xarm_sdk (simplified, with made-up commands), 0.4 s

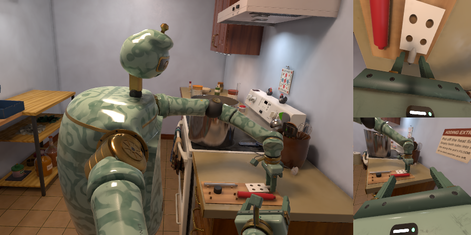R 441 -139 189, 47 88 0, 80 -43 42, 90. L 612 206 21, 13 0 -99, -2 100 0, 37. Base. Camera 170 -693 597, 1 95 -30, 100 0 6
right.set_servo_cartesian([441.1, -139.5, 189.5, 90.4, -65.0, 151.6])
right.set_gripper_position(699)
left.set_servo_cartesian([612.0, 205.5, 21.4, -179.7, 7.7, -178.6])
left.set_gripper_position(289)
base.move(0.0, 0.0, 0.0)

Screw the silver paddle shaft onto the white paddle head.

right.set_servo_cartesian([440.9, -139.5, 189.7, 90.4, -65.0, 151.6])
left.set_servo_cartesian([611.7, 206.2, 20.9, -179.7, 7.7, -178.6])
left.set_gripper_position(3)
base.move(0.1, -0.1, 0.0)
